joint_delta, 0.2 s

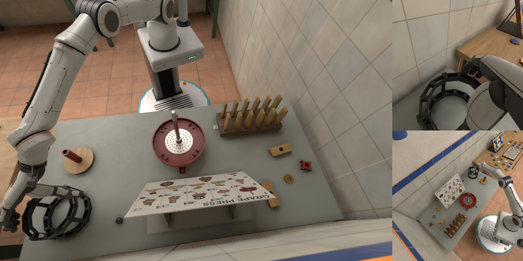R joints 47 63 51 -20 30 49, 692 -640 112, 40 8 -91, 9 -100 -5, 136, tips 21 -43 158, 30 175 158, 6 175 159, -18 176 154, -42 171 126. Torso joints 501. Base. Camera 945 -193 806, -44 19 -88, 39 92 0

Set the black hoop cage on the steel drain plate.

R500501500500499500500t500503502i500497503m500498502r500496503l501497503 B500500500
